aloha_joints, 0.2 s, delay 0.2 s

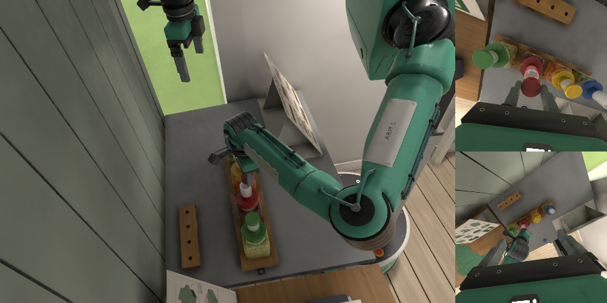R joints 120 -13 -110 57 129 -86 75, 593 187 613, 0 0 -100, -20 -98 0, 110. L joints 53 58 -73 115 66 -85 -105, 487 288 262, 0 0 -100, 33 -94 0, 42. Torso joints 888. Base. Camera 430 874 1062, 11 -65 -75, -99 -2 -13
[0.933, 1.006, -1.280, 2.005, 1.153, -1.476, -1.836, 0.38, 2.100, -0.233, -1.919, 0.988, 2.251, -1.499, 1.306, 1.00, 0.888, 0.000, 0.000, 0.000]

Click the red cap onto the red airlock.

[0.910, 0.986, -1.292, 1.943, 1.128, -1.437, -1.869, 0.29, 2.100, -0.232, -1.919, 0.989, 2.251, -1.499, 1.307, 1.00, 0.888, 0.000, 0.000, 0.000]
